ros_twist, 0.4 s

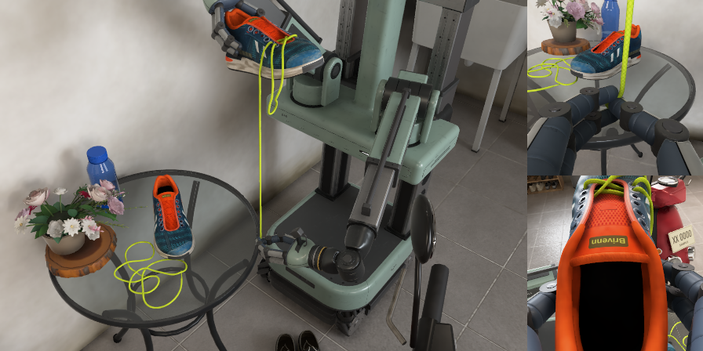R 565 15 1284, 9 80 -59, 99 -12 -1, 73, tips 0 -48 145, 12 43 147, -12 42 146. L 631 109 773, 18 -96 -21, -98 -18 0, 0, tips 0 2 145, 12 -5 146, -12 -2 145. Camera 1319 698 1758, -58 -50 -64, -65 76 1

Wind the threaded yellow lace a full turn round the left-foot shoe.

right_twist: {linear: {x: -0.006, y: 0.003, z: -0.037}, angular: {x: 0.00, y: -0.02, z: 0.04}}
right_gripper: {position: 0.058}
right_thumb: {thumb_x: 0.000, thumb_y: 0.000, thumb_z: 0.000}
right_index: {index_x: 0.000, index_y: 0.000, index_z: 0.000}
right_middle: {middle_x: 0.000, middle_y: 0.000, middle_z: 0.000}
left_twist: {linear: {x: 0.027, y: 0.002, z: 0.065}, angular: {x: 0.07, y: 0.01, z: -0.02}}
left_gripper: {position: 0.000}
left_thumb: {thumb_x: 0.000, thumb_y: 0.000, thumb_z: 0.000}
left_index: {index_x: 0.000, index_y: 0.000, index_z: 0.000}
left_middle: {middle_x: 0.000, middle_y: 0.000, middle_z: 0.000}
